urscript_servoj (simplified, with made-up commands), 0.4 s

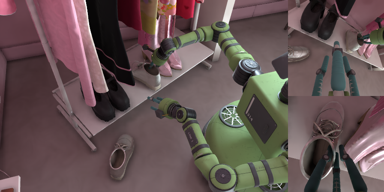R joints 97 100 -100 109 63 -80 -156, 375 -588 259, 21 -39 -90, -24 -91 34, 20. L joints 79 -2 -88 90 44 -38 99, 460 -292 324, 33 -82 -48, -32 -57 76, 48. Torso joints 27. Camera 713 442 1294, -17 -62 -77, -96 27 0
right: servoj([1.6857, 1.7387, -1.7370, 1.9022, 1.0920, -1.3913, -2.7236])
right: rq_move(204)
left: servoj([1.3712, -0.0362, -1.5316, 1.5692, 0.7741, -0.6683, 1.7276])
left: rq_move(134)
set_torso([0.027])

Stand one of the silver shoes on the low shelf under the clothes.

right: servoj([1.6825, 1.7437, -1.7359, 1.9028, 1.0838, -1.3912, -2.7281])
right: rq_move(132)
